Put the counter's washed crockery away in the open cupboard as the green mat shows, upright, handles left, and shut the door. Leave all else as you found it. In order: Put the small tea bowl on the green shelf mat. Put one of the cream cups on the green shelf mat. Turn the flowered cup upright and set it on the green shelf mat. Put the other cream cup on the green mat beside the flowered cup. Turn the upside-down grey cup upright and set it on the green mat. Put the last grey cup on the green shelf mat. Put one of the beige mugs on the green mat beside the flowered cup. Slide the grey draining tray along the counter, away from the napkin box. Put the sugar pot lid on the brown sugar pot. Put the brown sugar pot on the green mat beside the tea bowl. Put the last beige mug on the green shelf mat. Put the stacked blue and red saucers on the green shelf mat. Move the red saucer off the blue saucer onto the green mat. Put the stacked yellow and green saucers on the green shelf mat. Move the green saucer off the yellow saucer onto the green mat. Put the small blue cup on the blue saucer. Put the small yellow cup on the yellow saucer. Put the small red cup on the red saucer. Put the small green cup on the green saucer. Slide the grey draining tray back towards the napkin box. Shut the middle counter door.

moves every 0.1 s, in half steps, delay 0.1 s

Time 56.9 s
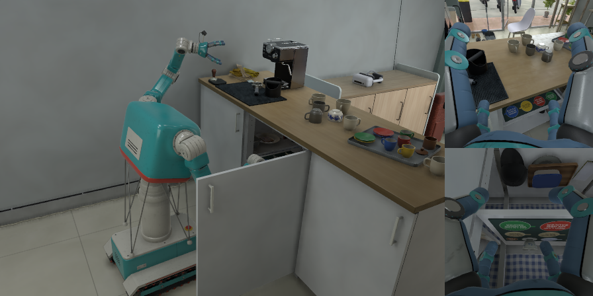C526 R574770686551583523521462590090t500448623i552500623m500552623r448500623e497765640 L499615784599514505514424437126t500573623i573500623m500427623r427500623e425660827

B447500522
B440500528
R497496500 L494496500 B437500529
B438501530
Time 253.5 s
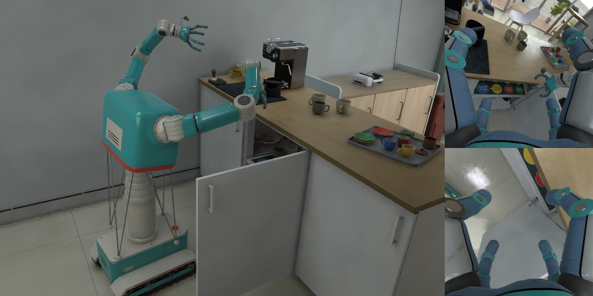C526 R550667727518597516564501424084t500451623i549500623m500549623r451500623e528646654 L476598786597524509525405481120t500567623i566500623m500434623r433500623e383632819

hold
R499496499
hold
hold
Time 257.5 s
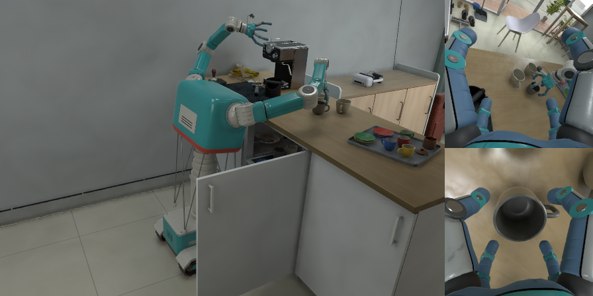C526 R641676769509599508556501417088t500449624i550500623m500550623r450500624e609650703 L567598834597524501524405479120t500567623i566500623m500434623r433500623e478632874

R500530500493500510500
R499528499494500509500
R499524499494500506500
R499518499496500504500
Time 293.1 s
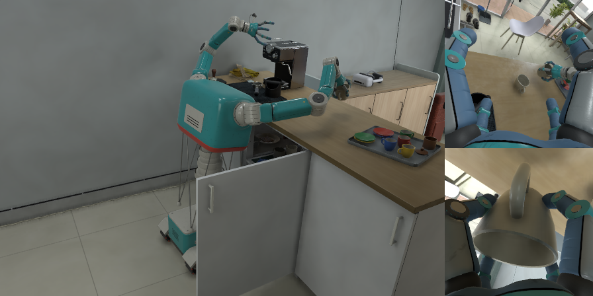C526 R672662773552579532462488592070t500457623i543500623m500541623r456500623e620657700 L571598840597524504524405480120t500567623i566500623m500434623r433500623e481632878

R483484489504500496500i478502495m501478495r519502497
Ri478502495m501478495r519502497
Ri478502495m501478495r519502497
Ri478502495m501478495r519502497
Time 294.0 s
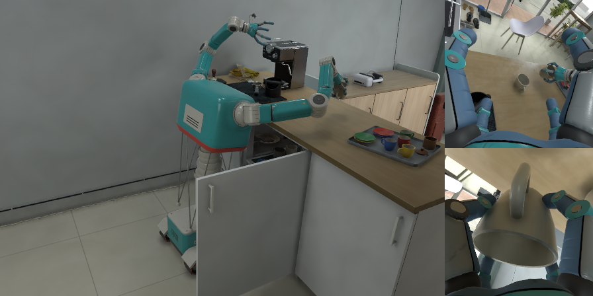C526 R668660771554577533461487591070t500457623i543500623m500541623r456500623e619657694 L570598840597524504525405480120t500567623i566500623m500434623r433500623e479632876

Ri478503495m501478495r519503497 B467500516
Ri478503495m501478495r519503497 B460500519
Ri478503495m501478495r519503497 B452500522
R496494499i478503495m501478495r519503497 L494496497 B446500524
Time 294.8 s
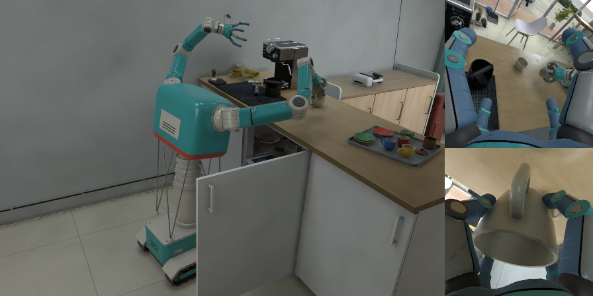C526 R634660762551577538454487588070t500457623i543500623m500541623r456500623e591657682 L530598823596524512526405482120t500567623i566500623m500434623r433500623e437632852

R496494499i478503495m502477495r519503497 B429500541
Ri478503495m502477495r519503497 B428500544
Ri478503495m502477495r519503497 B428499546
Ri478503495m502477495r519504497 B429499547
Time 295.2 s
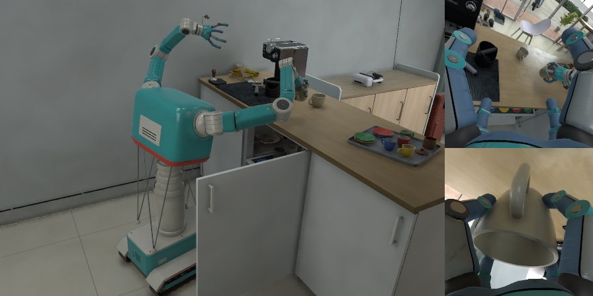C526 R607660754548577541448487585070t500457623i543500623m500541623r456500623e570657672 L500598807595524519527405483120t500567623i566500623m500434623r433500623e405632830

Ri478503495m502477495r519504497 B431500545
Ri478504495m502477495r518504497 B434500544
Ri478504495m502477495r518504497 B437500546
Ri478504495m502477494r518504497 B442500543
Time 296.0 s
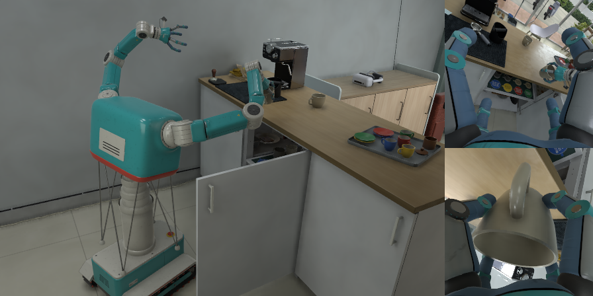C526 R561660738542577547437487577070t500457623i543500623m500541623r456500623e536657651 L448597776592524532529405487120t500567623i566500623m500434623r433500623e351632786

Ri478504495m502477495r518504498 B473501533
Ri478504495m502477495r518504498 B481502529
Ri478504495m502477494r518504497 B489502524
Rt500512498i478504495m502477494r518504497
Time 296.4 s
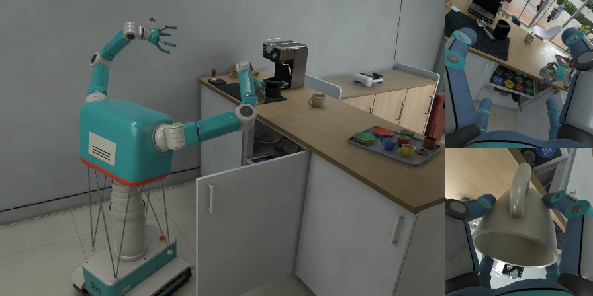C526 R550659735540577549434487574070t500457623i543500623m500541623r456500623e529657648 L435597768590524536530405488120t500567623i566500623m500434623r433500623e338632774

R503498497i478504495m502477495r518504497 L501498499
R501496496i478504495m502477495r518504497
Ri478504495m502477494r518504497
Ri478504495m502477494r518504497
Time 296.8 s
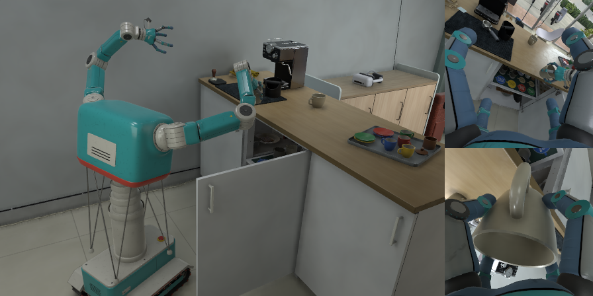C526 R547660739539577550432487572070t500457623i543500623m500541623r456500623e528657650 L431598769589524538530405490120t500567623i566500623m500434623r433500623e333632771

Ri478504495m502477494r518504497
Ri478504495m502477494r518504497
Ri478504495m502477495r518504497
Ri478504495m502477495r518504497
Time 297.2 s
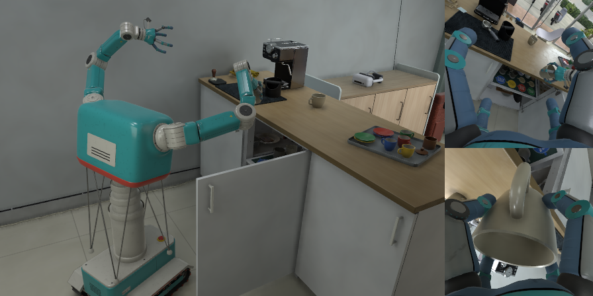C526 R547660739539577550432487572070t500457623i543500623m500541623r456500623e528657650 L431598769589524538530405490120t500567623i566500623m500434623r433500623e333632771

Ri478504494m502477494r518504497
Ri478504495m502477494r518505497 B500500500
R496500501i478504495m502477494r518505497
R492510506500502503500i478504495m502477494r518505497
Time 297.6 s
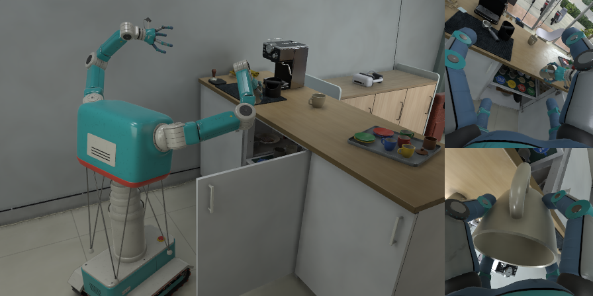C526 R547660738539577550432487572070t500457623i543500623m500541623r456500623e528657650 L431598768589524538530405490120t500567623i566500623m500434623r433500623e333632771

R489526514497504506500i478504495m502477494r518505497e495522517
R483542520496506510500i478505495m502478494r518505497e492532526
R474552524496508513500i478505495m502478494r518505497e488540533
R468566527495512514500i478505495m502478495r518505497e484548540
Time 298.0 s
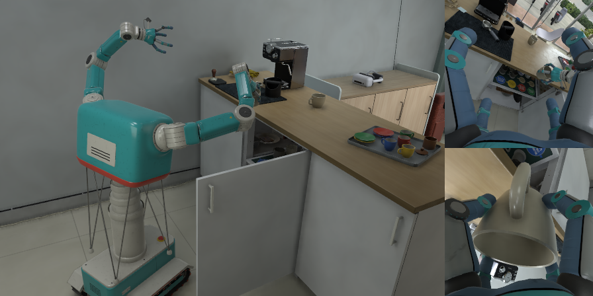C526 R545665741537580548434486574070t500457623i543500623m500541623r456500623e527661654 L431598769589524538530405490120t500567623i566500623m500434623r433500623e333632771

R464582529492516520500i478505495m502478495r518505497e477558547
R458594526492524526500i478505495m502478495r518505497e471568547
R454608522493534533500i478505495m502478495r518505497e465580544
R456624511495548540500i478505495m502478495r518505497e460596536
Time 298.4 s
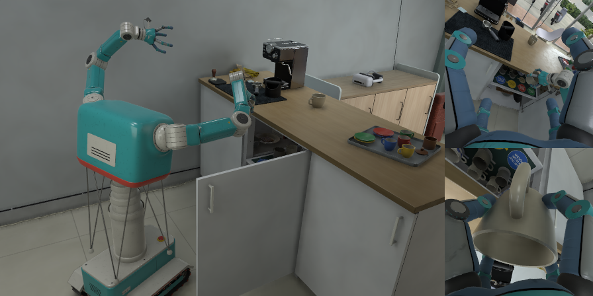C526 R537683748529587540446480582070t500457623i543500623m500541623r456500623e522673663 L431598769589524538530405490120t500567623i566500623m500434623r433500623e334632771

R463632495498564545500i478505495m502478495r518505497e458610521
R477624478504574545500i478505495m502478495r518505497e460616501
R490610465509574542500i478505495m502478495r518505497e463618481
R501596453515574537500i478505494m503478494r518505497e464614465
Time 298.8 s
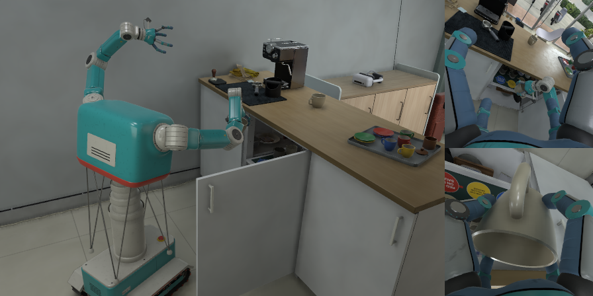C526 R529711747515594529495471596070t500457623i543500623m500541623r456500623e514696668 L431598769589524538530405490120t500567623i566500623m500434623r433500623e333632771

R509590445516572529500i478505494m503478494r518505497e460610453
R515584439517568525500t500511498i478505494m503478494r518505497e454606447
R516580432519564521500i478505495m503478495r518505497e448600441
R517576428520560517500i478505495m503478495r518505497e441594437
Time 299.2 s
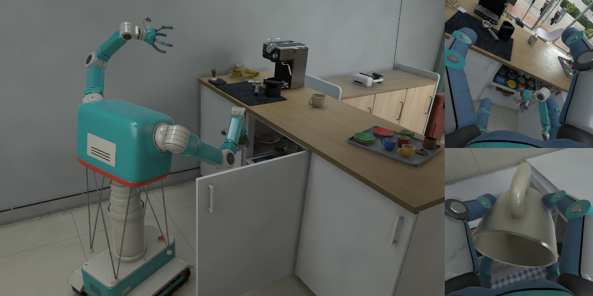C526 R531732736509593535550466579070t500457623i542500623m500541623r456500623e505719659 L431598768589524538530405489120t500567623i566500623m500434623r433500623e333632771

R516570426519558512500i478505495m503478494r517505497e437582436
R514570422517554508500i478505495m503478494r517505497e432574435
R513566421517550505500i478505495m503478494r517505497e428564436
R510560421516546504500i478505495m503478495r518505497e428554439
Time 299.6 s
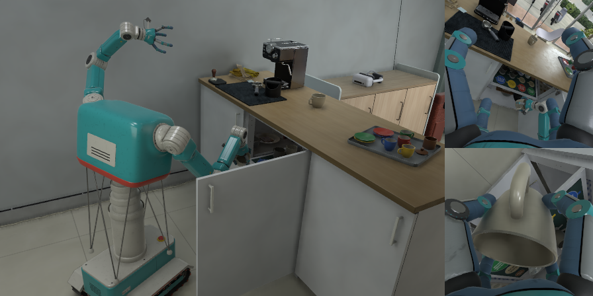C526 R535751718518588543584464540070t500457623i542500623m500541623r456500623e488741642 L431598769589524538530405490120t500567623i566500623m500434623r433500623e334632771

R509552425514542503500i478505495m503478495r517505497e431542445
R506548428513538501500i478505495m503478495r517505497e434534450
R502542435510532501500i478505495m503478495r517505497e438526457
R500534442508526500500i478505495m503478495r517505498
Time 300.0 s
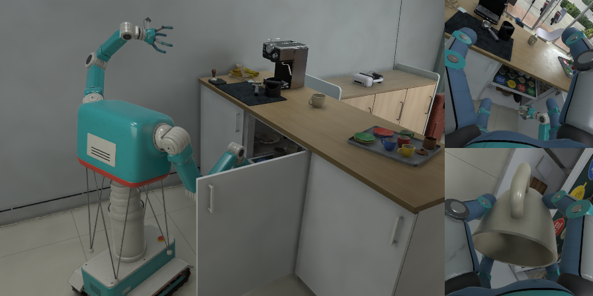C526 R537763702530584545592463509070t500457623i542500623m500541623r456500623e473749631 L431598768589524538530405490120t500567623i566500623m500434623r433500623e334632771

R501526453507522498500i478505495m503478495r517505498
R499520463506518500500i478505495m503478494r517506497
R500512472503512500500i477505495m503478495r518506498
R498504484503506500500i477505495m503478495r518506498
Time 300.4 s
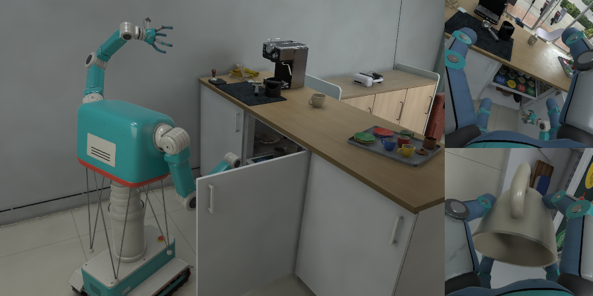C526 R537768693536582544593463494070t500457623i542500623m500541623r456500623e467751626 L431598768589524538530405490120t500567623i566500623m500434623r433500623e333632771

Ri478505495m503478495r517506498
R499498499i478505495m503478495r518506497
Ri478505495m503478494r518506497
Ri477505495m503478495r518506498
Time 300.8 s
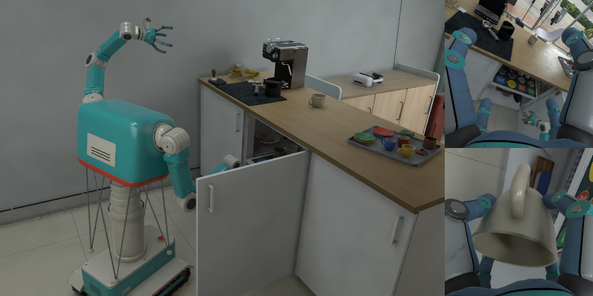C526 R537769691537582544592463491070t500457623i542500623m500541623r456500623e465751625 L431598768589524538530405490120t500567623i566500623m500434623r433500623e333632771

Ri478506495m503478494r517506497
Ri478506495m503478494r517506497 B505500498
Ri478506495m503478494r517506497 B514500496
Ri478506495m503478494r517506497 B523500492
Ri478506495m503478495r517506497 B531500487
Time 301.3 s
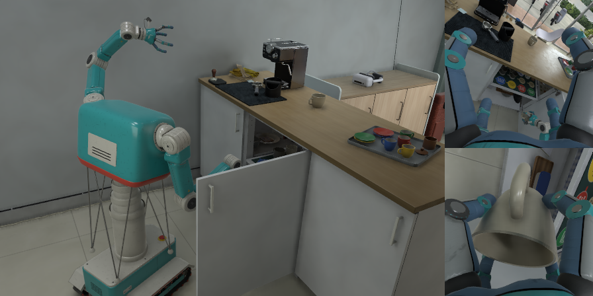C526 R540769694537582544592463491070t500457623i542500623m500541623r456500623e468751629 L433597772589524538530405489120t500567623i566500623m500434623r433500623e337632776

Ri478506495m503478495r517506497 B540499481
Ri478506495m503478494r517506497 B548498478
Ri478506495m503478494r517506497 B554497478
R501498499i478506495m503478494r517506497 B560496479
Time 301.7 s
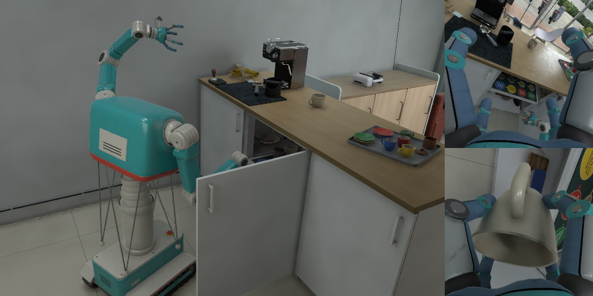C526 R550769702539582543592463488070t500457623i542500623m500541623r456500623e476751638 L446597782590524535530405488120t500567623i566500623m500434623r433500623e349632789

R501498499i478506495m503478495r517506498 B564496481
R501498501i478506495m503478495r517506498 B568495484
Ri478506495m503478495r517506498 B570495485
Ri477506495m503478495r517506498 B571495488
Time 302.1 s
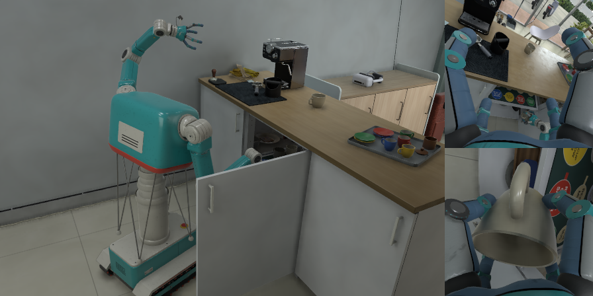C526 R570769711542582539591463481070t500457623i542500623m500541623r456500623e491751653 L473598800593524528529405486120t500567623i566500623m500434623r433500623e377632814

Ri477506495m503478495r517506498 B570495491
Ri478506495m503478495r517506498 B567495493
Ri478506495m503478494r517506497 B564494498
Ri477506495m503478495r517506498 B560495502
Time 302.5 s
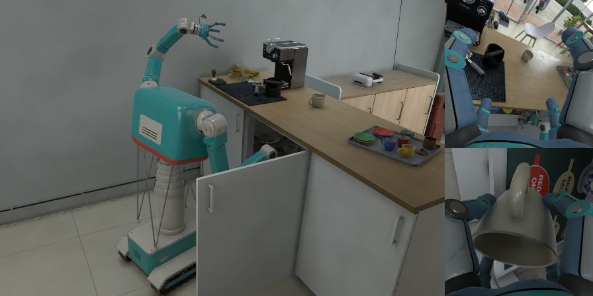C526 R593770721545582536589463474070t500457623i542500623m500541623r456500623e509751669 L503598817595524520528405484120t500567623i566500623m500434623r433500623e408632838

Ri477506495m503478495r517506498 B553495505
Ri478506495m503478495r517506498 B546495507
Rt500510498i478506495m503478494r517506497 B539495509
Ri477506495m503478495r517506498 B530495512
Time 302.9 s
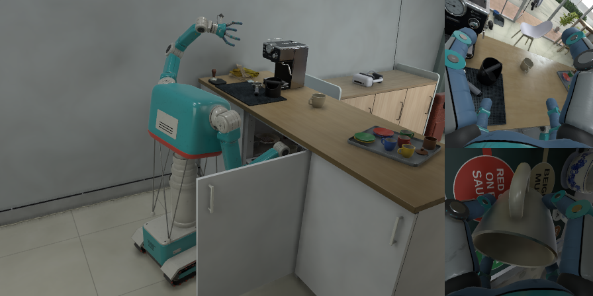C526 R613769730547582533587463469070t500457623i542500623m500541623r456500623e527751684 L528598831596524515527405483120t500567623i566500623m500434623r433500623e436632859

Ri477506495m503478495r517506498 B521494514
Ri478506495m503477494r517506497 B512494516
Ri478506495m503477494r517506497
Ri478506495m503478495r517506498
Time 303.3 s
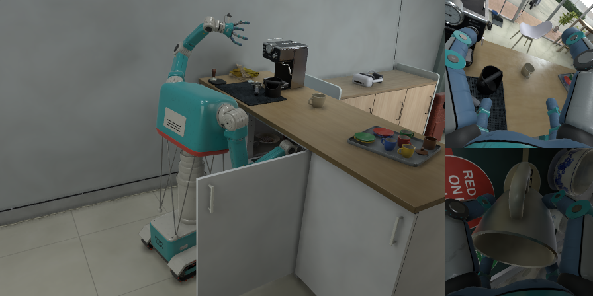C526 R619770735547582533588463469070t500457623i542500623m500541623r456500623e533751688 L535598836596524515527405483120t500567623i566500623m500434623r433500623e441632862

Ri478506495m503478495r517507498
R499498499i478506495m503478494r517507497
Ri477506495m503477494r517507498
Ri477506495m503477494r517507498
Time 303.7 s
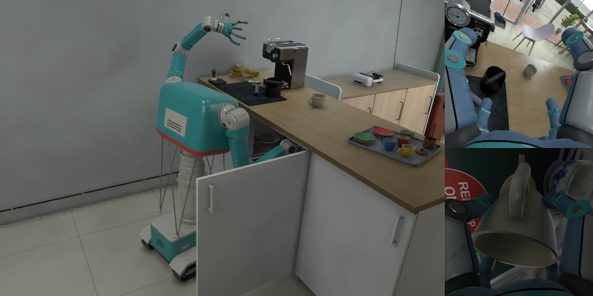C526 R619769738546582534588463471070t500457623i542500623m500541623r456500623e534751689 L533598837596524517527405483120t500567623i566500623m500434623r433500623e438632862

Ri478506495m503478494r517507497
Ri478506495m503478494r517507497
Ri478506495m503478495r517507498
Ri478506495m503478495r517507498
